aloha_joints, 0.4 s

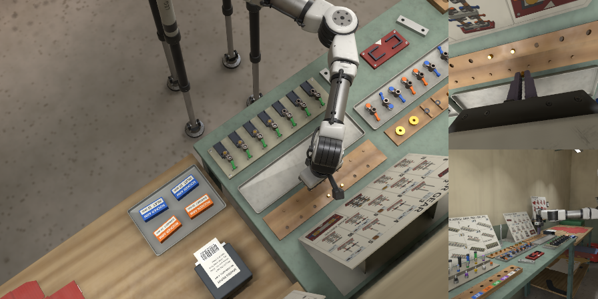R joints -42 85 87 80 -85 -92 -51, 837 18 905, 0 0 -100, 22 -97 0, 7. Torso joints 668. Base. Camera 1161 -326 2236, -36 10 -93, 40 92 -5
[-0.725, 1.484, 1.518, 1.391, -1.478, -1.609, -0.889, 0.07, 0.668, 0.000, 0.000, 0.000]

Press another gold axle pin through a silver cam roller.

[-0.943, 1.471, 1.515, 1.786, -1.491, -1.649, -1.064, 0.00, 0.671, 0.000, 0.000, 0.000]
